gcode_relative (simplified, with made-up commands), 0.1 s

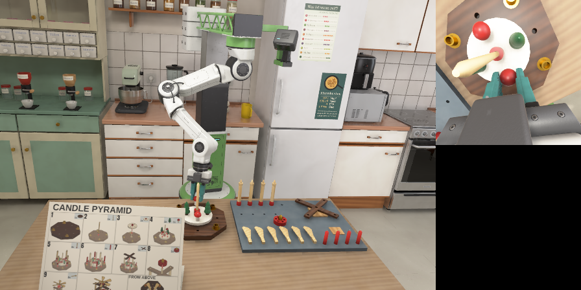R 689 -285 97, 22 -14 -97, -53 -85 0, 28. Base. Camera 1909 -623 834, -88 30 -36, 30 95 6

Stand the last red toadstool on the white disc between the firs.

G91 G1 X-1.1 Y0.4 Z-2.6 A-0.1 B-2.1 C0.0 S1.5
